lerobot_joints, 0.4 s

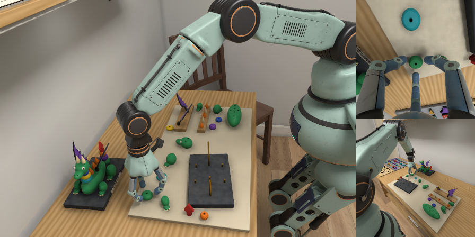R joints -33 59 66 -6 49 -92, 513 357 43, 1 1 -100, -63 78 0, 43, tips 0 -30 147, 25 15 147, -25 15 147. Torso joints 281. Base. Camera 243 934 684, 22 -81 -54, -98 -20 -8
{"j1.pos": -33.3, "j2.pos": 58.7, "j3.pos": 65.6, "j4.pos": -5.6, "j5.pos": 48.9, "j6.pos": -92.4, "grip.pos": 30, "thumb_x.pos": 0.0, "thumb_y.pos": -29.6, "thumb_z.pos": 146.8, "index_x.pos": 25.3, "index_y.pos": 14.8, "index_z.pos": 146.5, "middle_x.pos": -25.3, "middle_y.pos": 14.9, "middle_z.pos": 146.5, "t1.pos": 280.9, "forward.pos": 0.0, "left.pos": 0.0, "turn_left.pos": 0.0}

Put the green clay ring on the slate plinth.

{"j1.pos": -33.2, "j2.pos": 60.2, "j3.pos": 65.0, "j4.pos": -5.6, "j5.pos": 47.9, "j6.pos": -92.4, "grip.pos": 30, "thumb_x.pos": 0.0, "thumb_y.pos": -29.8, "thumb_z.pos": 146.9, "index_x.pos": 25.5, "index_y.pos": 15.1, "index_z.pos": 146.6, "middle_x.pos": -25.5, "middle_y.pos": 15.1, "middle_z.pos": 146.6, "t1.pos": 280.8, "forward.pos": -0.2, "left.pos": 0.1, "turn_left.pos": 0.0}
